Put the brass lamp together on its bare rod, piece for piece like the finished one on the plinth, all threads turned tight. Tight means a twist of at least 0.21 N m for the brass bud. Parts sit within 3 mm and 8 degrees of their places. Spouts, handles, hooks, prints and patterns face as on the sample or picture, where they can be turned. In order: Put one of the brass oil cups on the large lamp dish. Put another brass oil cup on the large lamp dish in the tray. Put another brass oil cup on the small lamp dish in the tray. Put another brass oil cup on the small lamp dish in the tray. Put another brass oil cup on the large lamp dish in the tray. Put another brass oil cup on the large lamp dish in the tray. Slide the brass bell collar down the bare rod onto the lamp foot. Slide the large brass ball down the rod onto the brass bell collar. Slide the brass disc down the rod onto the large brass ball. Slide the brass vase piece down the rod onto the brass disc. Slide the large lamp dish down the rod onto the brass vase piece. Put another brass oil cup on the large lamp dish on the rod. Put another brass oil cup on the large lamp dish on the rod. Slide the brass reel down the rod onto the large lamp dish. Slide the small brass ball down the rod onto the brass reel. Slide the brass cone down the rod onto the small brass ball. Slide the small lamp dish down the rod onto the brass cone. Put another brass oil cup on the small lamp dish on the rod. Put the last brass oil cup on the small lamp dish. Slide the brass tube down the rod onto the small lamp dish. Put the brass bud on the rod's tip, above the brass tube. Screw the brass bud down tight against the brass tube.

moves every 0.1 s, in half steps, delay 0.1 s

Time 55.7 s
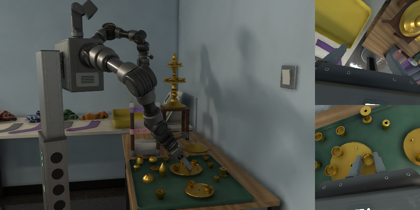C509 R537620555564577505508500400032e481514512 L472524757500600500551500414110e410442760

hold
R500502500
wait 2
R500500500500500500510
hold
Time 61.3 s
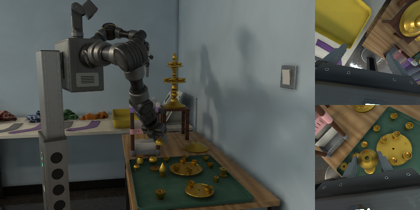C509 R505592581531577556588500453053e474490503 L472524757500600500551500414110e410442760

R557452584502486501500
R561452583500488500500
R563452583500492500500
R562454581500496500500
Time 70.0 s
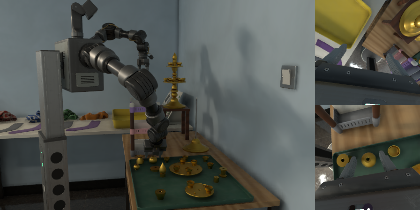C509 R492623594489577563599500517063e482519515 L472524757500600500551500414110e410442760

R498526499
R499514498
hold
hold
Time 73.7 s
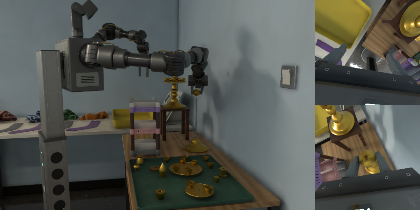C509 R557544658504577564600500494045e517498566 L472524758500600500551500414110e411442760

hold
hold
R498510499
R500524500
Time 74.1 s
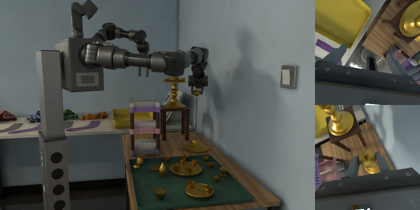C509 R557544658504577564600500493045e517498566 L472524757500600500551500414110e411442760

R500536500
R500542500
R498560499
R498578499
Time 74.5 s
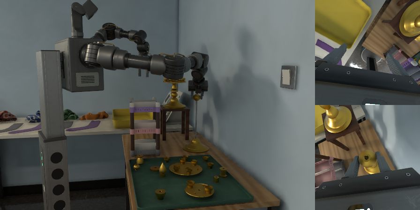C509 R558553658504577564600500493045e516502566 L472524757500600500551500414110e411442760

R498588499
R501590498
R501590498e491540508
R498590499e491538510
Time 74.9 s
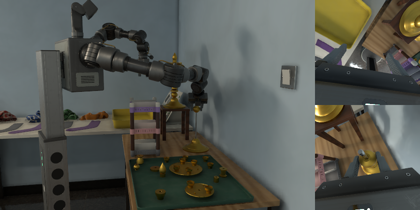C509 R558572658504577564600500493045e515511567 L472524757500600500551500414110e411442760

R498588499e490540514
R498590499e489542517
R500590500
R500588500
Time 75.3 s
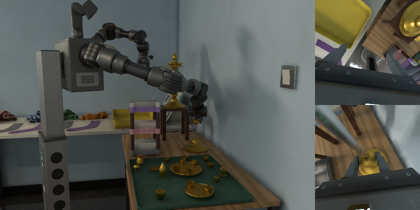C509 R557591658504577564600500493045e512520570 L472524757500600500551500414110e411442760

R499580498
R499568498
R500548500
R500532500
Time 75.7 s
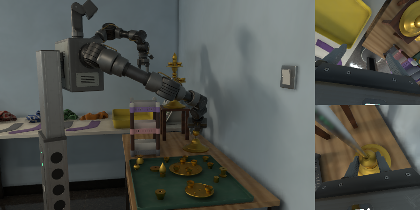C509 R557608658504576564600500493045e510528577 L472524757500600500551500414110e410442760

hold
R498502499
R498498499
hold
R500498500500500500510
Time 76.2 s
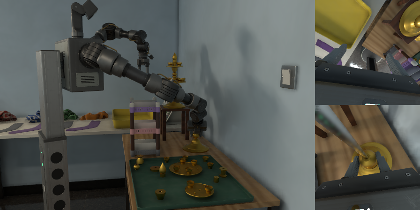C509 R557611658504577564600500493045e509530579 L472524757500600500551500414110e411442760

hold
hold
hold
R499498496
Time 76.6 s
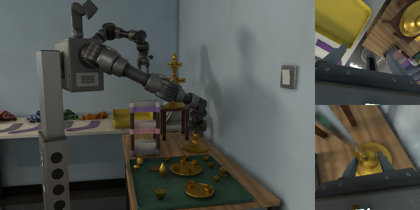C509 R557610658504577564600500493055e509530579 L472524757500600500551500414110e411442760

R497486482
R492470462500500500515
R484458435500502500500
R473456417500504500500
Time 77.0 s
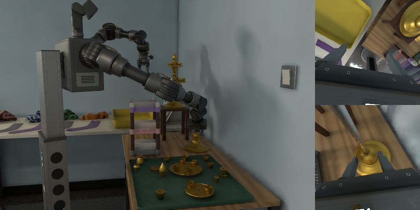C509 R556606653505577564600500493056e509529573 L472524758500600500551500414110e411442760

R458476410500506500500
R442502414502508501500
R431524423502510501500e457500400
R430534427500510500500
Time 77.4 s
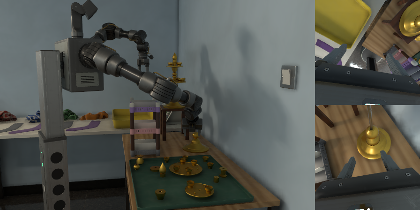C509 R546603634508577564599500487070e504527549 L472524757500600500551500414110e411442760

R428534427500512500500
R429532423500512500500
R430528419502512501500
R431524417502514501500
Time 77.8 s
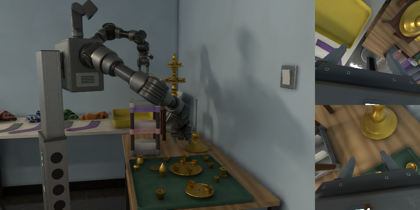C509 R531610618514577562598499479070e494526531 L472524757500600500551500414110e410442760

R433520417500516500500
R433518416500516500500
R433512416500518500500
R433508416500520500500
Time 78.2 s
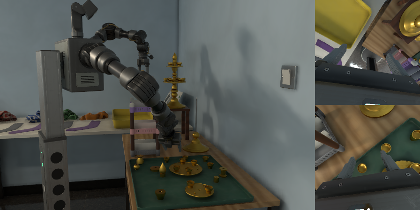C509 R517614600521577561594500467070e483520516 L472524757500600500551500414110e410442760

R433504416500524500500
R433504416502528501500
R437508419502530501500
R442518427500526500500
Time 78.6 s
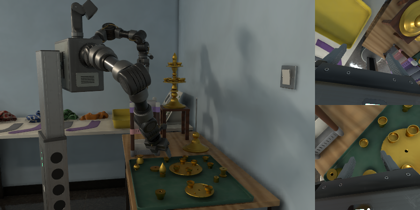C509 R503615582532577556587500450070e475512507 L472524757500600500551500414110e410442760

R462530451500518500500
R482536476501510498500
R494526492
hold
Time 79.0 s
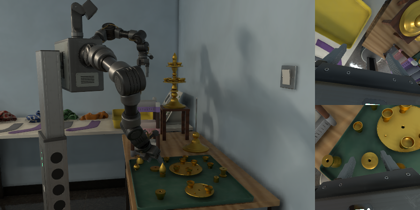C509 R496621573538576552580500440070e471513505 L472524757500600500551500414110e410442760

hold
hold
R500514500
R501528498
R501530498e503524511
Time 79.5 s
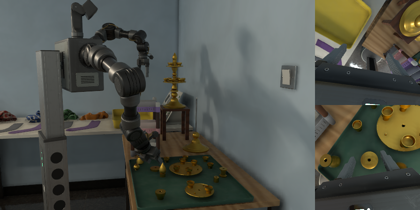C509 R496623573539576552580500440070e471515505 L472524757500600500551500414110e410442760

R501524498
R502514501
hold
hold
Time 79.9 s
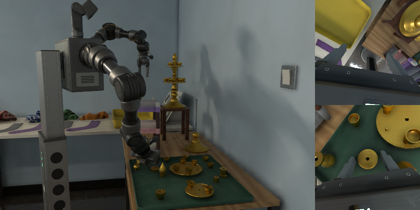C509 R496628572539576552580500441070e471519507 L472524757500600500551500414110e411442760

R500498500500500500460
R500500500500500500460
R500500500500500500460
R500500500500500500460
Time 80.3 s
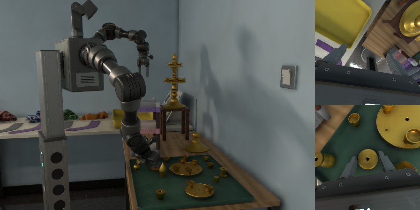C509 R496628573539576552580500440054e471519507 L472524757500600500551500414110e411442760

R500500500500500500490
R500500500500500500490
R500494500500500500490
R501474504
R507450511500496500500
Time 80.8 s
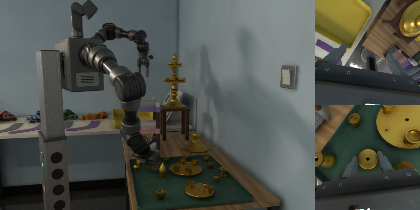C509 R496626573539576552580500440053e471518507 L472524757500600500551500414110e411442760

R521430529500488500500
R535422550500482500500
R549432569500476500500
R558446580500470500500
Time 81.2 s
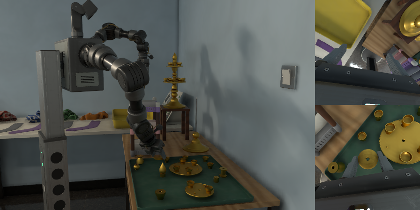C509 R501613580534577555586499448053e474509506 L472524757500600500551500414110e411442760

R559454582499470502500
R560454585500474500500
R557450584500478500500
R552444584500480500500
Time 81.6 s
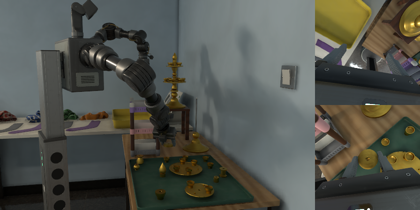C509 R514603598522577560594500467053e480509509 L472524757500600500551500414110e411442760

R549438581500484500500
R550434579500488500500
R546432578500492500500
R544430576500494500500
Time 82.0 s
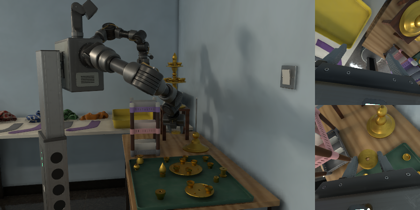C509 R525590615515577563597500477053e488514518 L472524757500600500551500414110e411442760

R543428573500494500500
R545426574e551494561
R545424572
R548422571
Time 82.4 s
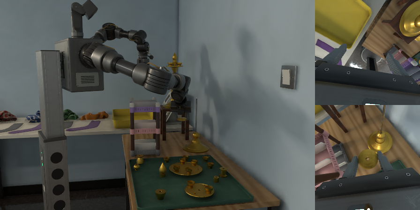C509 R534575631513577563598500480053e498515530 L472524757500600500551500414110e411442760

R549422567500502500500
R552422563500504500500
R553422560500506500500
R555420560500506500500
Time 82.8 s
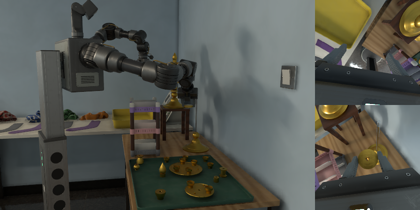C509 R545558645514577563598500479053e508511545 L472524757500600500551500414110e410442760

R552430555501508498500
R548444550501508498500
R535474536500506500500
R523498521
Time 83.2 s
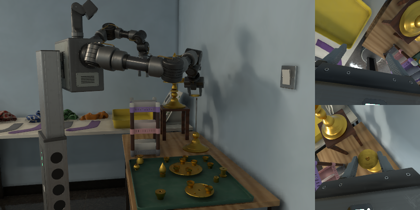C509 R557545657517577562596500473053e515504562 L472524758500600500551500414110e410442760

R508508507
hold
R499500498
hold
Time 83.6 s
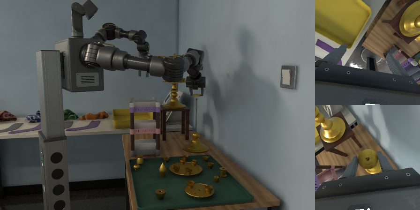C509 R558546658517577562596500473053e515504564 L472524757500600500551500414110e410442760

hold
R500510500
R498522499
R498534499
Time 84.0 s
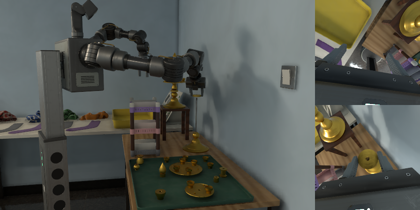C509 R558547658517577562596500473053e515505564 L472524758500600500551500414110e410442760

R500542500
R500564500
R498580499
R500586500
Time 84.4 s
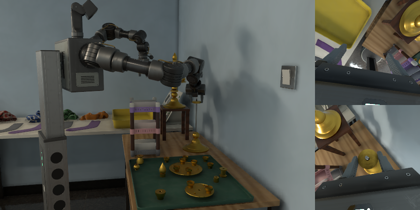C509 R558559658517577562596500473053e514510563 L472524757500600500551500414110e410442760

R501588498e488538499
R500588500
R498590499
R498590499
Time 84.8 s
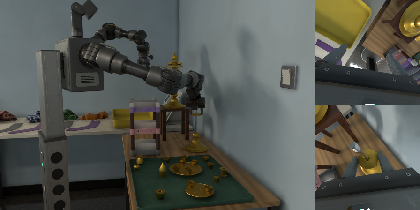C509 R558578658517577562596500473053e512519564 L472524757500600500551500414110e410442760

R501588498
R498580499
R498568499
R498548499
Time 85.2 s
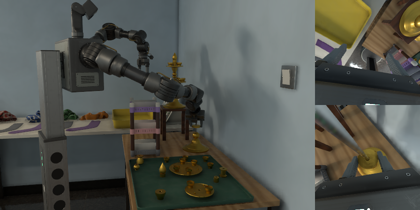C509 R558598658517577562596500473053e508529568 L472524757500600500551500414110e410442760

R501530498
R501514498
R498504499
hold
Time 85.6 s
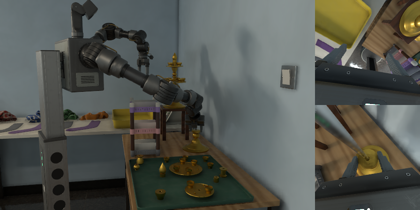C509 R558602658517577562596500473053e507531569 L472524758500600500551500414110e410442760

hold
R500500500500500500510
hold
hold
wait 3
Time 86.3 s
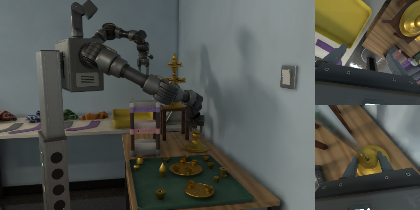C509 R558602658517577562596500473053e507531569 L472524757500600500551500414110e411442760

hold
hold
R499496498
R493484481
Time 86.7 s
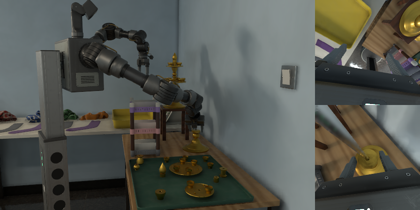C509 R558602658517577562596500473063e507531569 L472524757500600500551500414110e411442760

R486470463500500500493
R474462440500496500500
R460460425500490500500e487466409
R443476418500484500500
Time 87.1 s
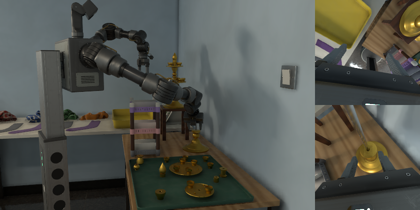C509 R552595646516577562597500476056e506527554 L472524757500600500551500414110e411442760

R432498421500478500500
R420520431500472500500
R414534437502468501500
R411538440501466502500
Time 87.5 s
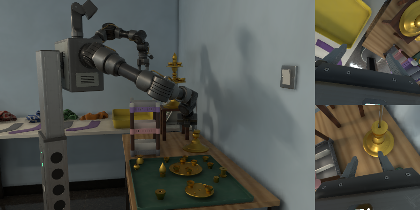C509 R539596633506577564600499491056e501524541 L472524757500600500551500414110e411442760

R409536442499464502500
R408532446500464500500
R405528447500464500500
R405522447500464500500
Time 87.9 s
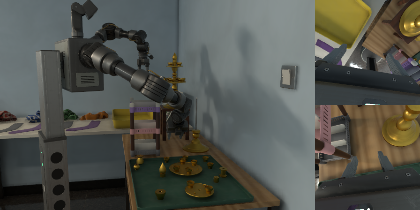C509 R519604620489577563599499517056e495523531 L472524757500600500551500414110e410442760

R405518447500464500500
R402514444499464502500
R402508444499464502500
R402502442500466500500
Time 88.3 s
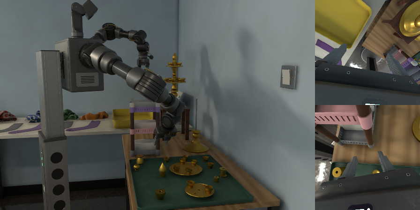C509 R499607609473577558591500542056e491520524 L472524757500600500551500414110e410442760

R402500442500466500500e485472473
R410506444500468500500
R421518451499472502500
R445530467499482502500
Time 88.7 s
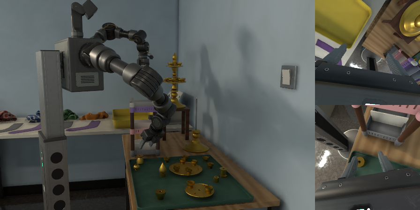C509 R479608597460577550578499563056e487515518 L472524757500600500551500414110e411442760

R472532483500490500500
R492522493
R499508498
hold
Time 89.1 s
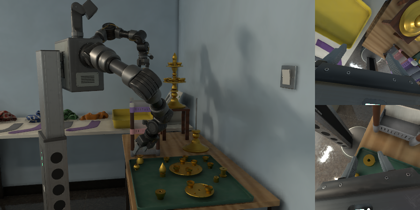C509 R473614593457577547573500568056e486518518 L472524757500600500551500414110e411442760

hold
R502518499
R504538499
R502552499
R500554500
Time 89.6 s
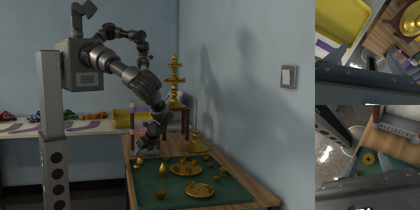C509 R474617593457577547574500568056e486520519 L472524757500600500551500414110e411442760

R500544500
R500532500
R498518499
hold
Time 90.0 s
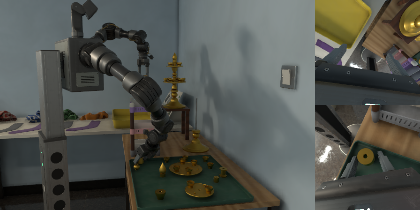C509 R474627593457577547573500568056e486526522 L472524757500600500551500414110e411442760

hold
R502500501500500500460
R502500501500500500460
R500500500500500500460
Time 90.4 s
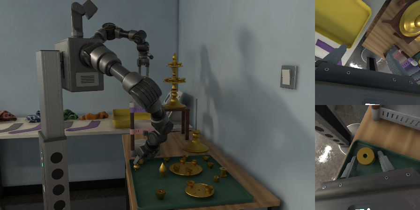C509 R474628593457577547573500568045e486527523 L472524757500600500551500414110e411442760

R500500500500500500460
R500500500500500500490
R500500500500500500490
R500496500500500500490
R503474503
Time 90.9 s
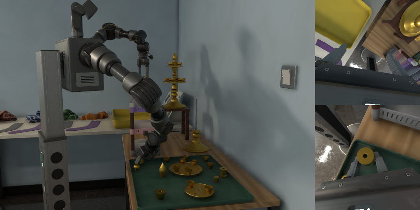C509 R474628593457577547574500568038e486527523 L472524757500600500551500414110e411442760

R510450507500502500500
R529428515500506500500
R549416525500510500500
R569420535500512500500
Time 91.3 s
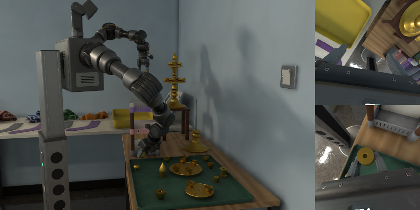C509 R478616595459577549576500565038e486522520 L472524757500600500551500414110e411442760

R577432542501514502500
R586440546501516502500
R590444550500518500500
R585446552500518500500
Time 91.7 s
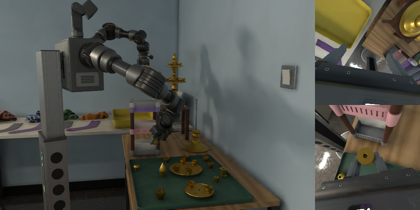C509 R495602604463577553582500557038e490517522 L472524757500600500551500414110e411442760

R582444555500520500500e529490529
R581442557501522498500e532488532
R578440561501524498500
R575438562500526500500
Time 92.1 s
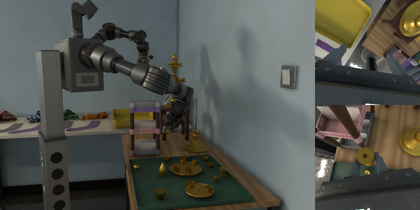C509 R513590616472577558590500544038e496515528 L472524757500600500551500414110e410442760

R572436565500526500500
R568434566500528500500
R566434565500528500500
R566430565501526498500
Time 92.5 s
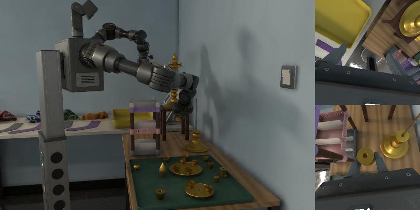C509 R530575631485577562597500522038e504513539 L472524757500600500551500414110e411442760

R564428565501524498500
R561426562500522500500
R560424559502522501500
R558420557500518500500
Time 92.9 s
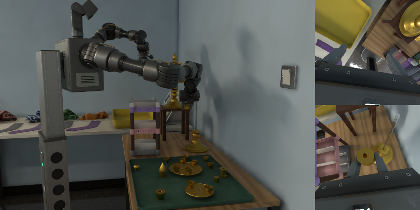C509 R542562643495577564600500508038e509510547 L472524757500600500551500414110e410442760

R557420554500516500500
R552430551501514498500
R546448543501512498500
R533474531500508500500
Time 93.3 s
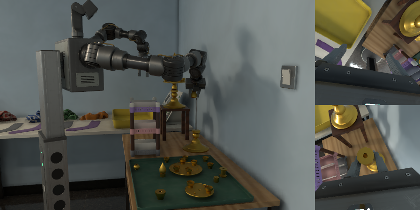C509 R555545655503577564600500495038e516502563 L472524758500600500551500414110e410442760

R520500518500504500500
R510508507
hold
hold
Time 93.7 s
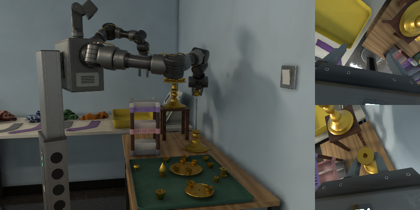C509 R558546658504577564600500494038e517501567 L472524757500600500551500414110e410442760

hold
hold
R498498499
R498504499
R499514498
